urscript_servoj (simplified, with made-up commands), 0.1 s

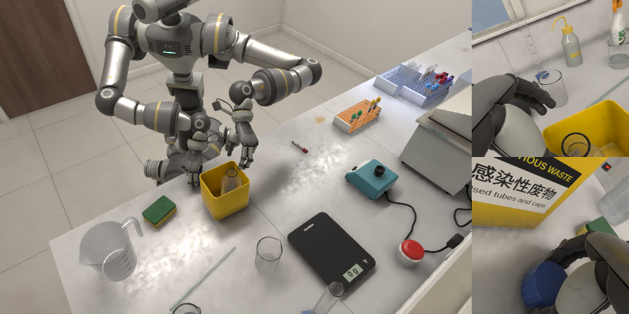R joints 86 -5 -99 89 -140 91 -75, 519 171 14, 0 0 -100, 99 -12 0, 46, tips 12 11 104, 21 69 105, 6 70 105, -9 36 47, -18 35 42. L joints 68 77 -53 129 42 -75 99, 564 315 189, 37 -25 -90, -75 -64 -13, 60, tips 13 -3 104, 20 -75 105, 5 -76 105, -8 -33 56, -17 -33 50. Torso joints 248. Camera 1164 399 857, -67 -9 -74, -16 99 2
right: servoj([1.5060, -0.0897, -1.7247, 1.5449, -2.4498, 1.5930, -1.3102])
right: rq_move(110)
right: set_thumb([0.012, 0.011, 0.104])
right: set_index([0.021, 0.069, 0.105])
right: set_middle([0.006, 0.070, 0.105])
right: set_ring([-0.009, 0.036, 0.047])
right: set_little([-0.018, 0.035, 0.042])
left: servoj([1.1888, 1.3491, -0.9318, 2.2430, 0.7346, -1.3087, 1.7321])
left: rq_move(66)
left: set_thumb([0.013, -0.003, 0.104])
left: set_index([0.020, -0.075, 0.105])
left: set_middle([0.005, -0.076, 0.105])
left: set_ring([-0.008, -0.033, 0.056])
left: set_little([-0.017, -0.033, 0.050])
set_torso([0.248])

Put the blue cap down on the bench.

right: servoj([1.5066, -0.0896, -1.7245, 1.5459, -2.4495, 1.5931, -1.3101])
right: rq_move(56)
right: set_thumb([0.012, 0.001, 0.104])
right: set_index([0.020, 0.078, 0.105])
right: set_middle([0.006, 0.080, 0.105])
right: set_ring([-0.009, 0.034, 0.052])
right: set_little([-0.018, 0.033, 0.046])
left: servoj([1.1901, 1.3478, -0.9321, 2.2420, 0.7364, -1.3118, 1.7304])
left: rq_move(65)
left: set_little([-0.018, -0.033, 0.050])
